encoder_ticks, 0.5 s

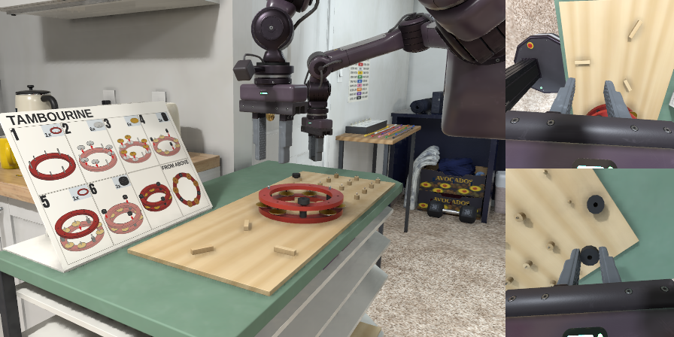R joints 103 47 -121 76 -70 13 63, 555 -353 77, 0 0 -100, 83 -56 0, 25. L joints 140 55 -133 129 -74 20 -121, 382 243 195, 0 0 -100, 99 -12 0, 40. Torso joints 770. Base. Camera 24 887 334, 51 -83 -22, -85 -52 0
3216,2581,670,2912,1248,2200,2763,25,3641,2679,533,3513,1205,2280,671,40,770,0,0,2048

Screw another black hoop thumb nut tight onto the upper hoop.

3311,2569,593,3072,1282,2211,2294,17,3644,2679,535,3512,1203,2284,671,40,768,0,0,2048
